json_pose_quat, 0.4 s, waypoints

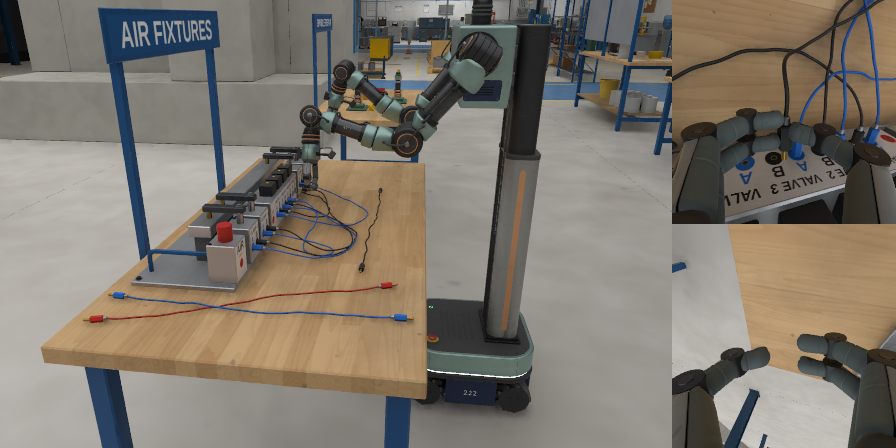R 599 -248 181, 32 -24 -92, -9 96 -28, 23, tips 0 -21 130, 12 19 131, -12 20 131. L 580 266 64, 0 30 -95, -1 95 30, 5, tips 0 12 130, 12 -8 131, -12 -10 131. Base. Camera 258 1860 584, 14 -92 -37, -99 -14 -1
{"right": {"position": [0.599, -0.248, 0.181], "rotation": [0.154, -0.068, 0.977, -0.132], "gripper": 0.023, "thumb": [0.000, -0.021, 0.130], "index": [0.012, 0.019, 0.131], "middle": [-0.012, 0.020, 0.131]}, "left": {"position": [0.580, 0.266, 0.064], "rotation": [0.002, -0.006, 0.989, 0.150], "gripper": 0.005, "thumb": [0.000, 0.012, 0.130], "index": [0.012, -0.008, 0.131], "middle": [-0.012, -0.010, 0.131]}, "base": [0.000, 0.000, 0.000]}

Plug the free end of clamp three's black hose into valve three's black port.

{"left": {"position": [0.590, 0.262, 0.035], "rotation": [0.001, 0.003, 0.989, 0.151], "gripper": 0.000, "thumb": [0.000, -0.011, 0.109], "index": [0.012, 0.011, 0.118], "middle": [-0.012, 0.013, 0.113]}}
